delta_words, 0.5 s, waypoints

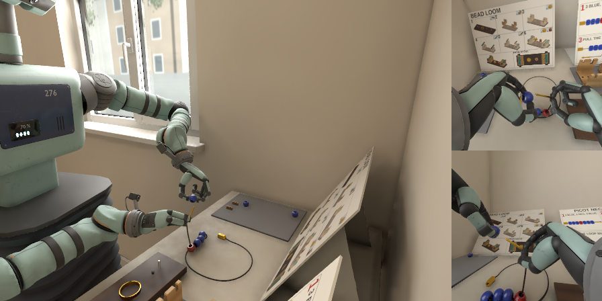R -95 346 563, 82 41 40, 57 -54 -62, 0, tips 15 33 91, 16 44 92, 6 38 53. L -91 318 613, -14 84 -53, -99 -11 10, 9, tips 15 -25 90, 15 -54 91, 5 -38 53. Base. Camera 1242, 0 27 96, 100 0 0

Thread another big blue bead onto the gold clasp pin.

R right 1t503510495i503489491m500500500 L right 5 down 12 near 18 tipaway 2 cw 6 tipleft 3 close 9t500495498i501505498m500500500 B500500500
